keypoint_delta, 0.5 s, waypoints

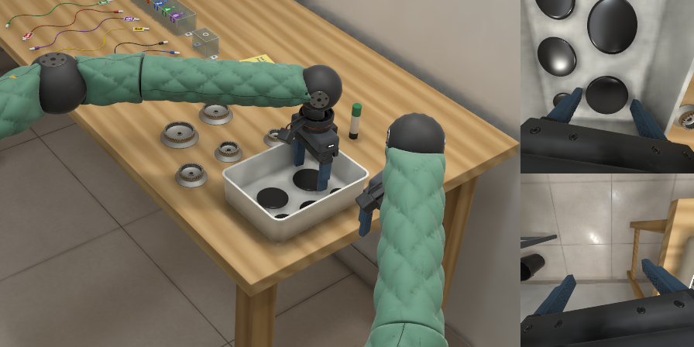R 258 966 1020, 0 100 0, -76 0 65, 110. L 149 1122 1396, 0 100 0, -49 0 87, 80. Camera 1150, 2 63 78, 100 -4 0

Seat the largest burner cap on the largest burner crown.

R500500499499500501499500501 L500510500500499499500499499
